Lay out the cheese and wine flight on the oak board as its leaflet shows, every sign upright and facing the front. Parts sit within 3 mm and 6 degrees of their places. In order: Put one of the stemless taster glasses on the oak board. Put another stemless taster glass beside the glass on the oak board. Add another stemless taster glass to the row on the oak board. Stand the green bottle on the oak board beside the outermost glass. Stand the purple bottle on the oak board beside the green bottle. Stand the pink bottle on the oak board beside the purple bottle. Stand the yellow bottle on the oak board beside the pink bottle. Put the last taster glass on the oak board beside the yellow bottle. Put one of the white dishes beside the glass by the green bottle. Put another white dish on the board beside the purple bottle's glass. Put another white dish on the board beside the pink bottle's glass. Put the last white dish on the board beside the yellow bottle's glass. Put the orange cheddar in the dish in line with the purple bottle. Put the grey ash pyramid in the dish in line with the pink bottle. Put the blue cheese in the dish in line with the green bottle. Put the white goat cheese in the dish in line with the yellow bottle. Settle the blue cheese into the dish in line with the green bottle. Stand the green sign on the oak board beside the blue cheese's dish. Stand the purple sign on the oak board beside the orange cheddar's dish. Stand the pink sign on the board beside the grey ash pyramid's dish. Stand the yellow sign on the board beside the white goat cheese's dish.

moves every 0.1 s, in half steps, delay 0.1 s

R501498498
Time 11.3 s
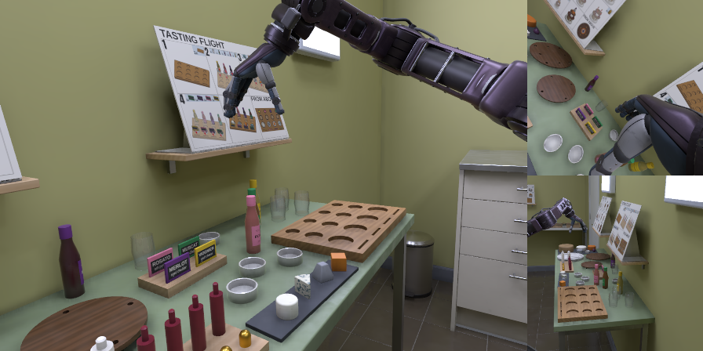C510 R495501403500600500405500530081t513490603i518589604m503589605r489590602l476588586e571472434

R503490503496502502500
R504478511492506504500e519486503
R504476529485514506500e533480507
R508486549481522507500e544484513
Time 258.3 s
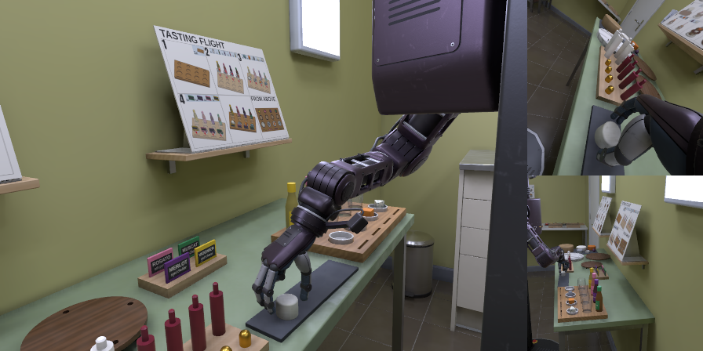C510 R506577374500600500410500457044t513511605i520568606m505568605r491534556l482533550e573526431

Rt500504500i500495500m500495500
Rt500504500i500495500m500495500
Rt500504500i500494500m500495500
Rt500504500i500494500m500495500
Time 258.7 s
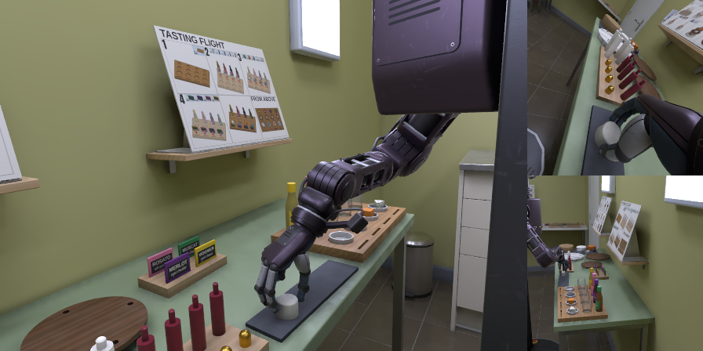C510 R506577374500600500410500457034t513516605i520563606m505562605r491534556l482533550e573526431

Rt500504500i500493500m500495500
Rt499500500i500498500m500499500
Rt500506499i499497499m500499499
Rt501511498i499496499m500497499r500500497l500500498
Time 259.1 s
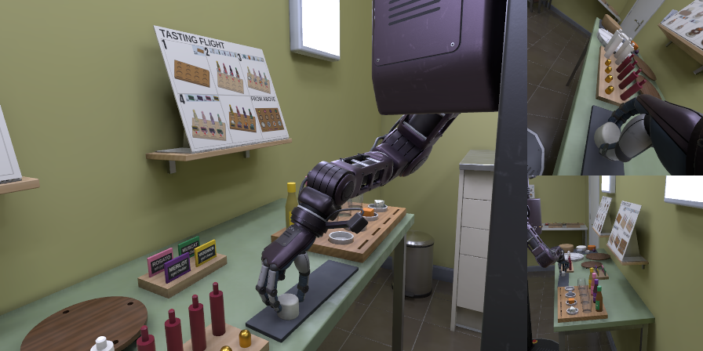C510 R506577373500600500410500457032t512516605i520560606m505561605r491534556l482533550e573526431

Rt501514497i499494498m500495498l501500498
hold
Rt501513497i499492498m500493498r500500498l501501498
R500494500500498500500r500500498
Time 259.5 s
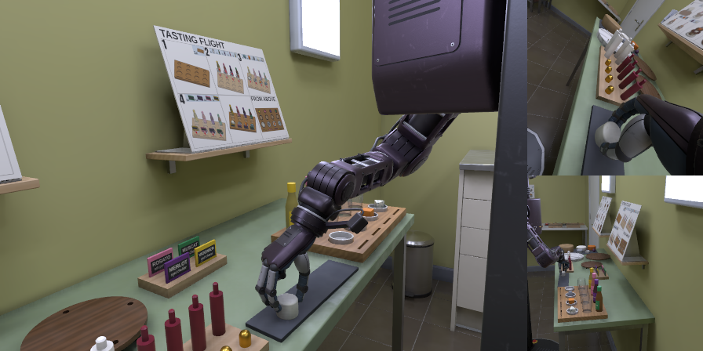C510 R506577374500600500410500457030t513518604i520560605m505560605r491534553l482533547e573526431

R500482503r500500498l500500498
R507470515500494500500
R520464539500486500500r500500498l500500498
R533464566500476500500
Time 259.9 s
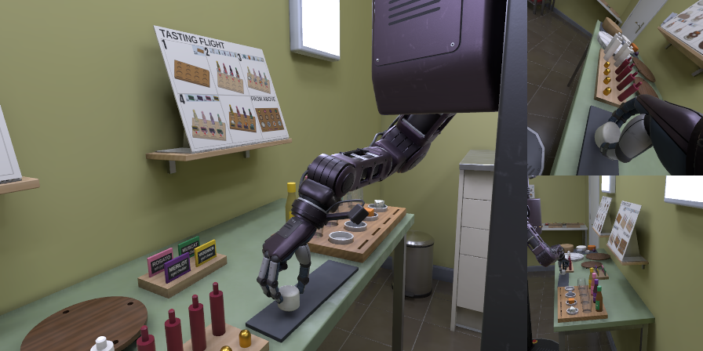C510 R508572377500600500412500453030t513517604i520559605m505560605r491534551l482533545e574522436

R547470590500470500500e537410589
R552478598499466499500i499493499r500501498l500501498
R555482604500466497500
R554486602500466497500
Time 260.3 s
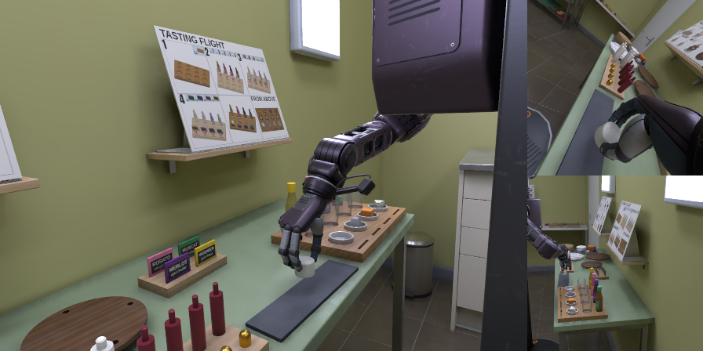C510 R517567395500600500424500435030t513517604i520559606m505560605r491535548l482534543e582504452

R555488604500466500500
R554488605500466500500t502513497r500501499e530396538
R552488610501468499500e547430523
R552490607501468499500e561470509
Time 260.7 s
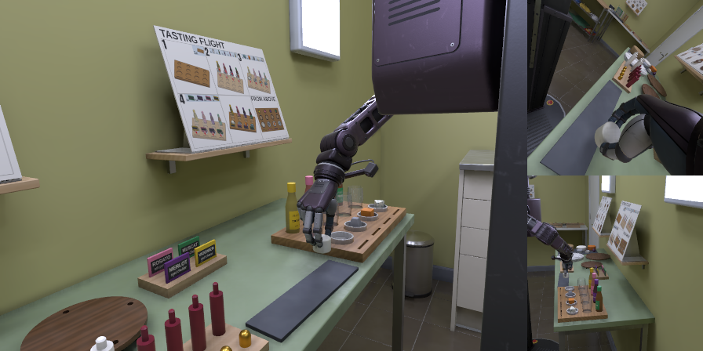C510 R528564416500600501441501420030t513517604i520559606m505560605r492535547l482535543e589484460

R554492605499466499500e566496500
R554496600499466499500e557504496
R549504593500468500500e538508495
R539516572500474500500e518512495
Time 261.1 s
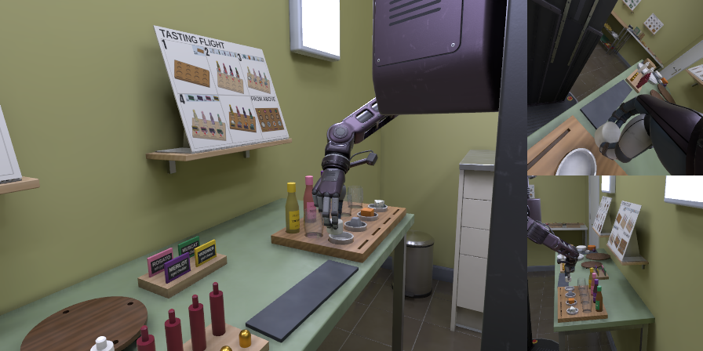C510 R539564436500600500460500409030t513517604i520559606m505560605r492536547l482535543e601484460

R522526544500484500500
R509524520501490499500
R503514506
hold
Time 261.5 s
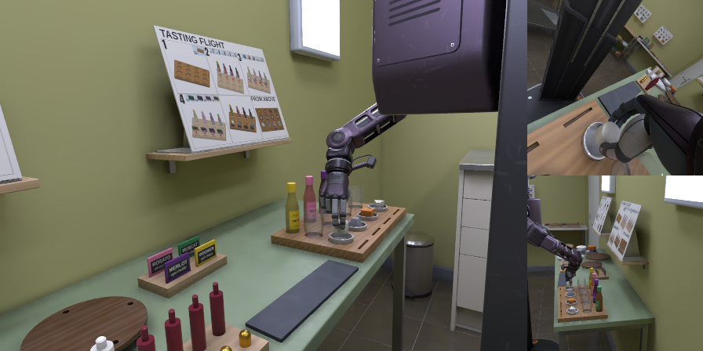C510 R542568442500600500468500405030t513517604i520559606m505560605r492536547l482535543e601487459

hold
hold
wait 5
R499498496
hold
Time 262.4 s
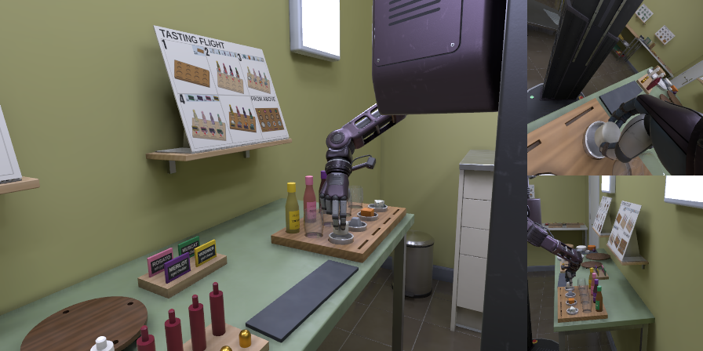C510 R542568442500600500468500405030t513517604i520559606m505560605r492536547l482535543e601487459

hold
hold
R499506499499500496500t500513497
R497514497496500493500
R497520497
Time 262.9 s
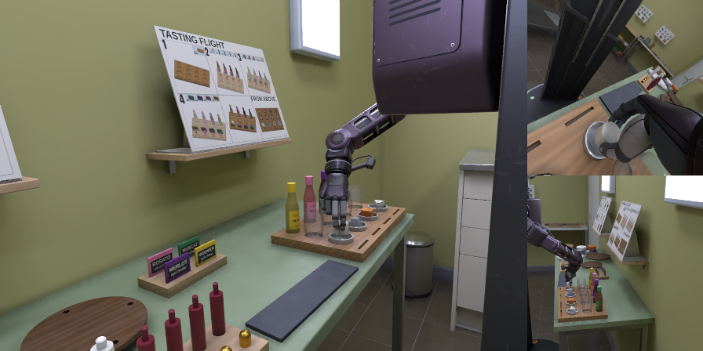C510 R542569442502600499468500405030t513517604i520559606m505560605r492536547l482535543e599488459

R497522497
R500518497
R501514499
hold
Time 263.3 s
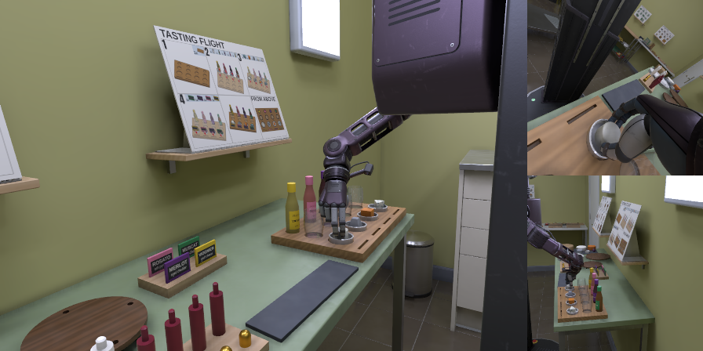C510 R542573442503600498468499405030t513517604i520559606m505560605r492536547l482535543e598491459

R499502499
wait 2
Rt501507499i500496499m500497499
R499498499t500501500i500500501m500499500
Rt500498500i500502500m500502500
R499496499t500496500i500504500m500504500
R500480497t500493500i500509499m500507500r500500501l500500501
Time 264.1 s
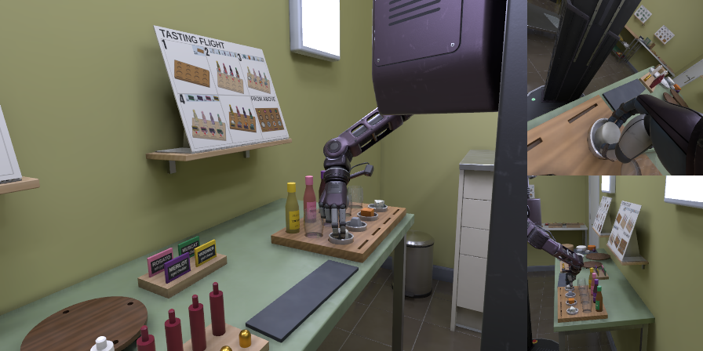C510 R542573442503600498468499405034t513515604i520561606m505562605r492536547l482535543e598491459

R501464499501504499500r500497503l500499504
R509454508500512500500t500498500i500504499r500499505e527468507
R516454518500522500500r500499503l500499502e540464505
R524460529500532500500i500499500r500500502l501499503
